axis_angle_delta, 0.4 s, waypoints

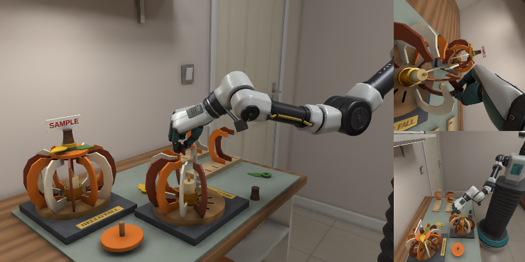R 693 -327 167, 10 -51 -85, 99 1 11, 0, tips 15 38 124, 17 53 126, 6 44 65, -10 42 58, -22 41 53. Base. Camera 929 436 422, -34 -91 -25, -94 35 1

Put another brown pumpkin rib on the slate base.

position: -0.2 0.2 -0.6; gripper: 0.0; thumb: 0.0 0.6 -0.2; index: 0.1 -0.7 -0.2; middle: 0.0 0.0 0.0; ring: 0.0 0.0 0.0; little: 0.0 0.0 0.0
base: 0.0 0.0 0.0
